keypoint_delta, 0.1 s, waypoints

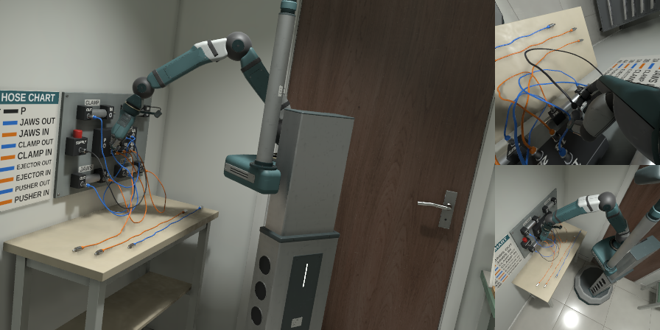R -427 318 1779, -27 76 59, -30 51 -80, 0, tips 17 34 106, 19 57 108, 6 37 73. Base. Camera 602, 3 18 98, 99 -15 0

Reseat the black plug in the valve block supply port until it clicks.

R494500503498499499498499499t502514493i502485490m500500500 B500500500
